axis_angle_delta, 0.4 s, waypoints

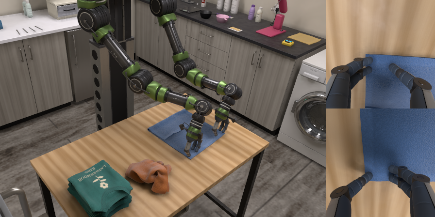R 660 -57 841, 2 3 -100, -19 98 3, 33, tips 0 -26 145, 12 25 146, -12 24 147. L 642 169 845, 0 2 -100, 8 -100 -2, 34, tips 0 26 145, 12 -25 146, -12 -25 146. Base. Camera 1392 -951 1851, -61 57 -56, 66 75 5

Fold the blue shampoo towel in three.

right position: 0.6 0.0 -0.5; gripper: 3.4; thumb: 0.0 0.0 0.0; index: 0.0 0.1 0.0; middle: 0.0 0.1 0.1
left position: 0.3 0.0 -1.1; gripper: 3.4; thumb: 0.0 0.1 0.0; index: 0.0 0.0 0.0; middle: 0.0 0.0 0.0
base: 0.0 0.0 0.0
